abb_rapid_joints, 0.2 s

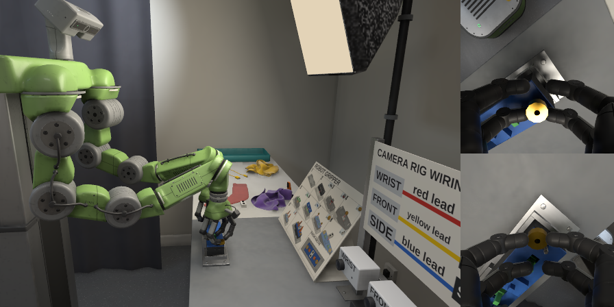R joints -18 -10 68 53 57 -144 -145, 492 -63 67, 0 0 -100, -77 -64 0, 17, tips 19 -16 131, 18 17 132, -18 13 130, -18 -13 130. L joints -15 -19 78 50 53 -139 -60, 474 89 61, 0 0 -100, 63 78 0, 16, tips 18 16 131, 18 -16 130, -18 -16 130, -18 16 131. Torso joints 702. Base. Camera 406 -982 604, 13 96 -25, 99 -13 2
T_ROB_R: MoveAbsJ [-18.1,-9.9,67.9,53.1,56.8,-143.6,-145.1], vmax, fine, tool0;
T_ROB_R: g_MoveTo 17.3;
T_ROB_R: Set_thumb [18.5,-16.2,131.4];
T_ROB_R: Set_index [18.4,17.1,131.6];
T_ROB_R: Set_middle [-18.4,12.8,129.8];
T_ROB_R: Set_ring [-18.4,-13.3,129.8];
T_ROB_L: MoveAbsJ [-15.5,-19.4,77.9,49.8,53.0,-138.8,-60.2], vmax, fine, tool0;
T_ROB_L: g_MoveTo 16.0;
T_ROB_L: Set_thumb [18.4,16.3,130.9];
T_ROB_L: Set_index [18.4,-15.7,130.4];
T_ROB_L: Set_middle [-18.4,-15.9,130.3];
T_ROB_L: Set_ring [-18.4,16.0,130.7];
Set_torso [702.0];
Set_base [0.0,0.0,0.0];

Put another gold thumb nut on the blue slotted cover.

T_ROB_R: MoveAbsJ [-18.5,-10.0,68.3,52.8,57.0,-143.9,-144.6], vmax, fine, tool0;
T_ROB_R: g_MoveTo 2.4;
T_ROB_R: Set_thumb [18.5,-13.7,129.9];
T_ROB_R: Set_index [18.4,14.0,130.5];
T_ROB_R: Set_middle [-18.4,13.1,130.0];
T_ROB_R: Set_ring [-18.4,-13.0,129.7];
T_ROB_L: MoveAbsJ [-15.5,-19.1,77.5,49.7,52.8,-138.5,-60.4], vmax, fine, tool0;
T_ROB_L: g_MoveTo 16.3;
T_ROB_L: Set_thumb [18.4,16.4,130.9];
T_ROB_L: Set_index [18.4,-16.0,130.6];
T_ROB_L: Set_middle [-18.4,-6.8,126.1];
T_ROB_L: Set_ring [-18.4,6.9,126.4];
Set_base [0.0,0.1,0.0];
